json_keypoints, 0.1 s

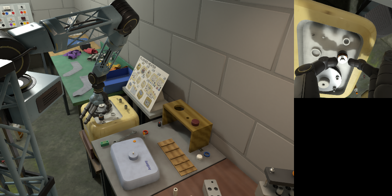R 616 -80 32, -3 2 -100, -80 60 4, 27, tips 0 -26 158, 30 122 159, 0 24 160, -30 124 157. Camera -456 -644 878, 83 19 -52, 23 -97 0
{"arm": {"points": [620.0, -82.9, 152.3, 634.8, -94.3, 31.5, 597.4, -66.1, 33.3], "thumb": [0.0, -26.3, 158.0], "index": [30.3, 122.0, 159.5], "middle": [0.0, 23.8, 160.1], "ring": [-30.3, 124.3, 157.3]}}

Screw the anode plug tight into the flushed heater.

{"arm": {"points": [626.4, -84.7, 154.5, 634.0, -87.7, 33.2, 598.0, -72.7, 36.9], "thumb": [0.0, -21.8, 158.0], "index": [30.3, 125.1, 157.2], "middle": [0.0, 19.3, 160.1], "ring": [-30.3, 124.0, 157.5]}}
